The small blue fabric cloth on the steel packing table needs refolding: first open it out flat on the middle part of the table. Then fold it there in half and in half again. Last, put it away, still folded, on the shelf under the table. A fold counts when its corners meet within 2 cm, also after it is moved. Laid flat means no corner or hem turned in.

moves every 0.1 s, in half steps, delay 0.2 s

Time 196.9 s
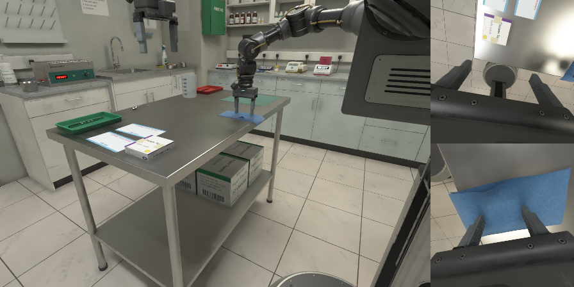C524 R536578519499600500414499551070e589479515 L460507425500600500554500584110e493434370

R536456463540502563500
R537464461537502562500
R537484461530502549500
R534502464523502538500
R534512464518500530500
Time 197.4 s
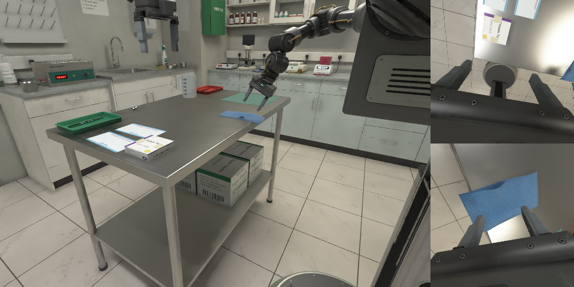C524 R543567511457586527427449545070e618479522 L461506425500600500554500584110e493434370

R534512464516500529500
R528510470514498524500
R524510481511500517500
R513508484508498514500e566576475
R511508488508500514500e552584472
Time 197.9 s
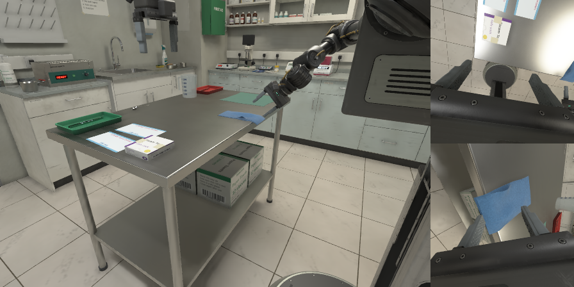C524 R551569502438569538442427537070e638493522 L461506425500600500554500584110e493434370

R513508489508500514500e537586470
R518508492511500513500
R516508493511500513500
R516512491510500515500
R513532493509502512500
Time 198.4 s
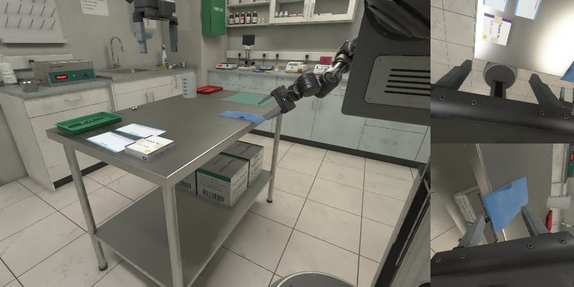C524 R555571499432559543450420532070e650512515 L460507425500600500554500584110e493435370

R508566498
R503572499
R500544500
R498514499
hold
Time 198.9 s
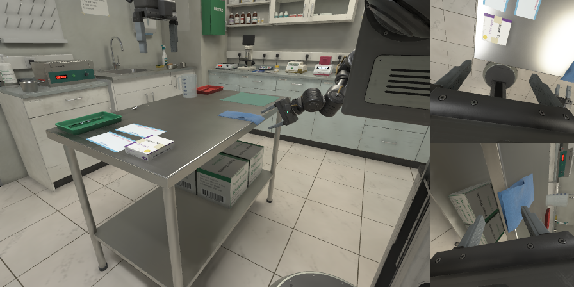C524 R558582498429553546456415529070e650527509 L460506425500600500554500584110e493434370

hold
R481498510
R462498523
R452498533
R456500530500500500460
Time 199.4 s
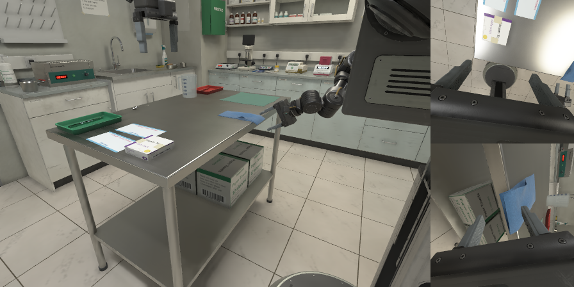C524 R556583499429553546456415529070e650527509 L460506425500600500554500584110e493434370

R471500520500500500460
R489500508498498499460
R500498500498498499460
R503498499500500500460
R501500498500500500466
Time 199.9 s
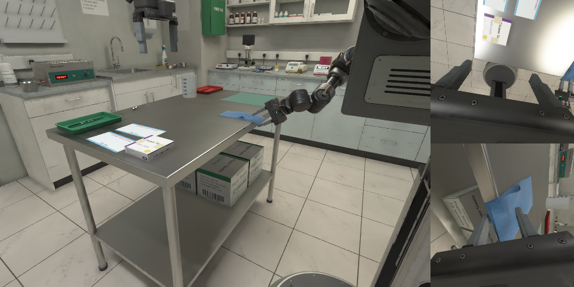C524 R548583505429553546455415529041e645524512 L460507425500600500554500584110e493434370

hold
hold
R501504498
R499496497495500493500e490472515
R496484498490500485500
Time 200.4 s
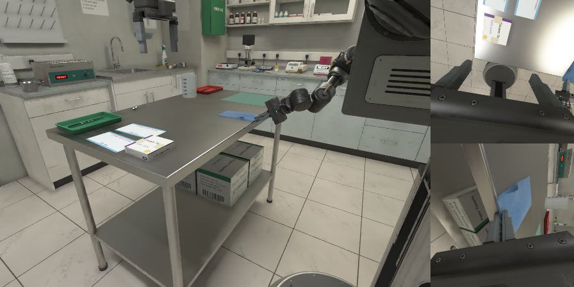C524 R548582505428553546456415529003e645523512 L460506425500600500554500584110e493434370

R494474499487500482500e488418534
R496470500487498482500e484412532
R496472500487498482500e472412530
R495472504487500482500e455416528
R495474509488500480500e437422520
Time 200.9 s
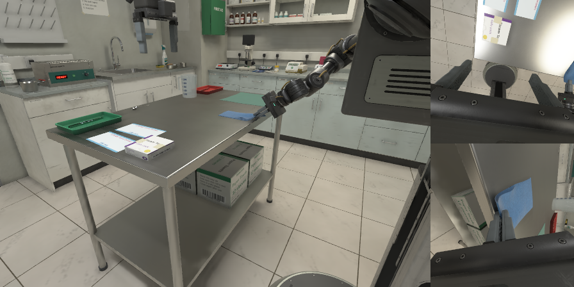C524 R547577504435564541447423534003e643511517 L460507425500600500554500584110e493435370

R494474511488500480500e431426517
R489472512486500476500
R479466518482502470500
R468460526477502462500
R458460531475502459500
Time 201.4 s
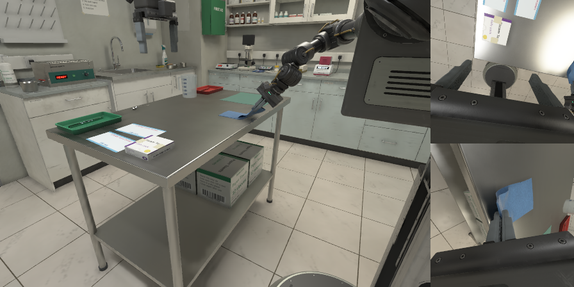C524 R544571506446577533435436542003e630492522 L460507425500600500554500584110e494435370

R450466532474502456500
R446476532473500458500
R449482531475500463500e394464476
R467490518483500477500
hold
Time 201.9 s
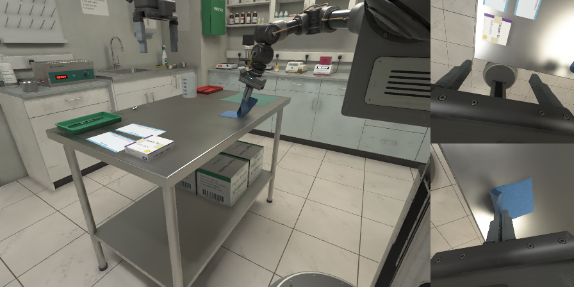C524 R533563514476596515419472552003e607478521 L460506425500600500554500584110e494435370

hold
hold
hold
hold
hold
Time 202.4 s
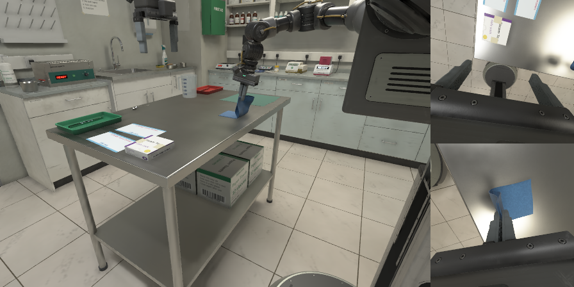C524 R531562516483598510418480553003e599475518 L461506425500600500554500584110e493434370

hold
hold
hold
R484506512491500484500
R467514523481500469500e402490462
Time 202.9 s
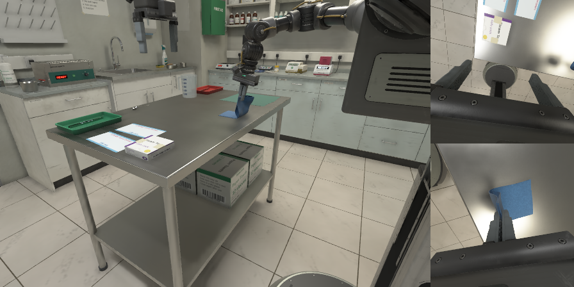C524 R530562516483598511418480553003e599475518 L460506425500600500554500584110e493434370

R454520529479502468500e375492445
R450522532484502475500
R456526530489502483500
R464534528493500487500
R470540525497500494500
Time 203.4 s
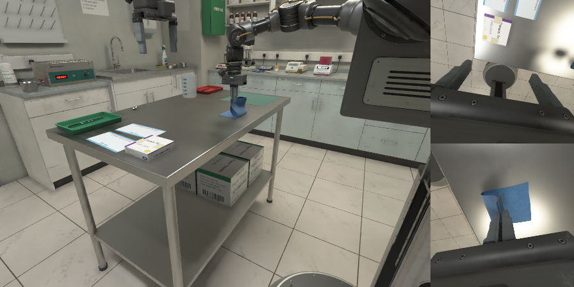C524 R522566522503600497416504554003e578475509 L460507425500600500554500584110e493435370

R475546520
R482550515504502502500
R489552512504502505517
R493534508507500508500
R493514508509498512527
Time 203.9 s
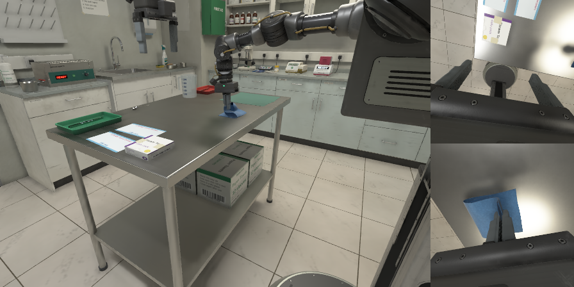C524 R515577526507600495417509555003e559487495 L460507425500600500554500584110e494435370

R491496509508498511500
R489490508505500507500
R488482505504500509500
R490470506508500511520
R505452503506500510500
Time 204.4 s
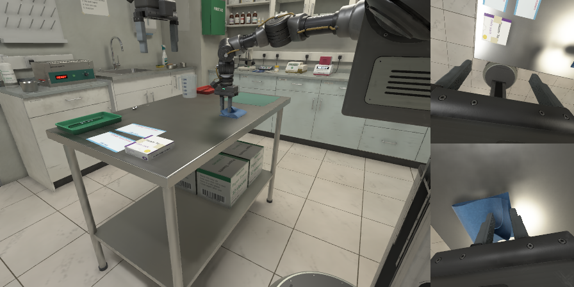C524 R513579528500600500416499554030e564488499 L461506425500600500554500584110e493435370

R521438500503500504536
R544438504
R561448509497500496500
R581458515
R583466516498500495500
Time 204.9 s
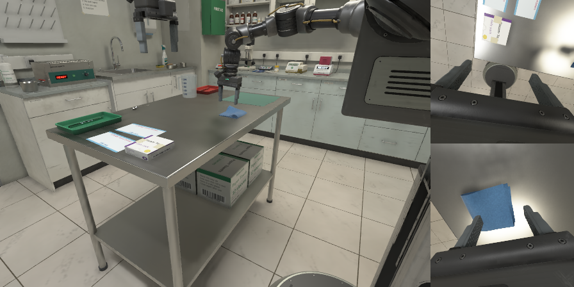C524 R518567529495600504416494554080e574479507 L460506425500600500554500584110e494435370

R559480512
hold
R503500499498500499500
hold
hold
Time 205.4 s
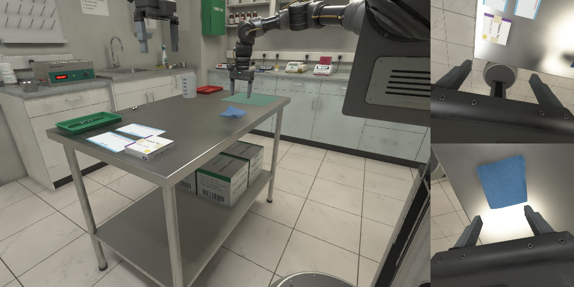C524 R531561532497600503416496554080e589474514 L461506425500600500554500584110e494435370

R493506505499534502480e489504496
R485514510498570504500e479516493
R477520512496590503500e470522488
R475520512496590503500
R475520512498592504500e473522487
